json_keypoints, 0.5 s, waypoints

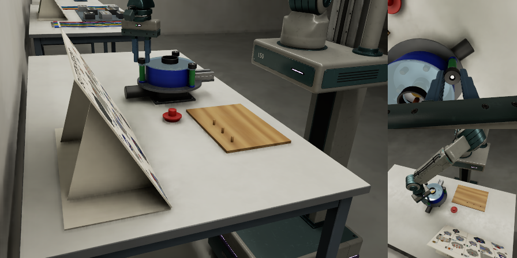R 574 -134 135, -1 0 -100, 83 -55 -1, 26. Base. Camera 897 982 431, -38 -82 -42, -92 40 4
{"arm": {"points": [575.5, -134.0, 254.7, 555.0, -121.6, 134.9, 593.1, -146.9, 134.6]}, "base": [0.0, 0.0, 0.000]}

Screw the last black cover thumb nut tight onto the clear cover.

{"arm": {"points": [576.7, -133.8, 256.6, 576.4, -123.7, 136.6, 573.8, -144.7, 136.6]}}
